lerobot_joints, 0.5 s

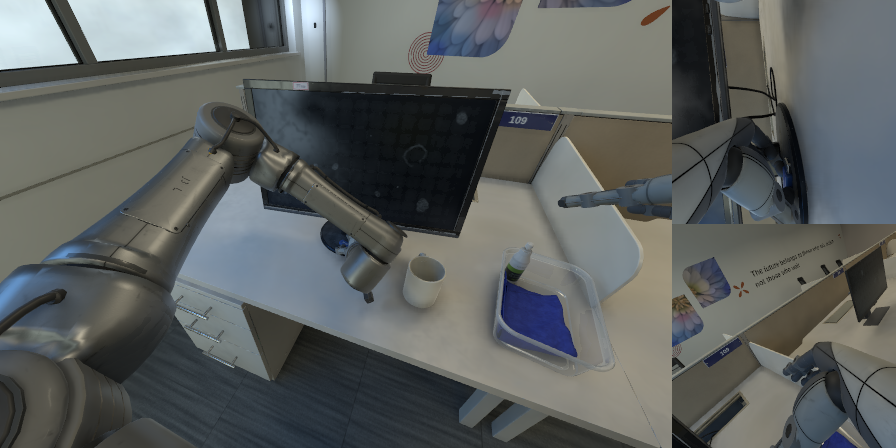R joints 69 74 -29 135 -128 99 -37, 568 -219 321, 72 48 -50, 54 -84 -3, 104, tips 9 -10 133, 25 112 135, 7 113 135, -11 113 131. L joints 94 41 -106 111 -153 92 -119, 650 198 19, 40 74 -54, -90 42 -9, 6, tips 17 -33 122, 19 -64 123, 7 -47 74, -11 -44 66. Torso joints 545. Camera 135 30 507, 74 29 -61, 36 -93 0
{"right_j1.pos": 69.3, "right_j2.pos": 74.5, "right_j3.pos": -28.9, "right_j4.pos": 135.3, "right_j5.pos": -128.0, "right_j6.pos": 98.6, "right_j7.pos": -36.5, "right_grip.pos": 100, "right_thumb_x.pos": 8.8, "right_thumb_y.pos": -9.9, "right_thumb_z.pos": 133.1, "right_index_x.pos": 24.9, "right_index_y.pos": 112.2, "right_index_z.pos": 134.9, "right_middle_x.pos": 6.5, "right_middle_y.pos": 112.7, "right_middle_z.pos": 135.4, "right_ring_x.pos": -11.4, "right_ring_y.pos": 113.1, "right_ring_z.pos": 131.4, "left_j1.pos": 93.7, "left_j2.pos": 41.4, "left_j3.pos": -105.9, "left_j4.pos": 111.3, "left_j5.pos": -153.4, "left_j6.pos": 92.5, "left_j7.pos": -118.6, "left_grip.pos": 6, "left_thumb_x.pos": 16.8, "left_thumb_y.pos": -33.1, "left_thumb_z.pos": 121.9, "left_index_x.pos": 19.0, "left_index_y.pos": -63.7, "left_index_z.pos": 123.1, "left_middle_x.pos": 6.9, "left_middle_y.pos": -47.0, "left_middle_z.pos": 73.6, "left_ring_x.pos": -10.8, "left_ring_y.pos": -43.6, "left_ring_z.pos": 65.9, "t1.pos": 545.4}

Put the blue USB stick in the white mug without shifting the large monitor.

{"right_j1.pos": 69.3, "right_j2.pos": 74.5, "right_j3.pos": -28.9, "right_j4.pos": 135.4, "right_j5.pos": -128.0, "right_j6.pos": 98.7, "right_j7.pos": -36.5, "right_grip.pos": 100, "right_thumb_x.pos": 8.8, "right_thumb_y.pos": -9.9, "right_thumb_z.pos": 133.1, "right_index_x.pos": 24.9, "right_index_y.pos": 112.2, "right_index_z.pos": 134.9, "right_middle_x.pos": 6.5, "right_middle_y.pos": 112.7, "right_middle_z.pos": 135.4, "right_ring_x.pos": -11.4, "right_ring_y.pos": 113.0, "right_ring_z.pos": 131.4, "left_j1.pos": 94.5, "left_j2.pos": 41.7, "left_j3.pos": -105.7, "left_j4.pos": 112.7, "left_j5.pos": -152.6, "left_j6.pos": 93.4, "left_j7.pos": -118.5, "left_grip.pos": 0, "left_thumb_x.pos": 17.8, "left_thumb_y.pos": -39.5, "left_thumb_z.pos": 120.0, "left_index_x.pos": 19.7, "left_index_y.pos": -59.3, "left_index_z.pos": 121.4, "left_middle_x.pos": 6.9, "left_middle_y.pos": -47.6, "left_middle_z.pos": 68.6, "left_ring_x.pos": -10.8, "left_ring_y.pos": -45.1, "left_ring_z.pos": 61.0, "t1.pos": 545.3}
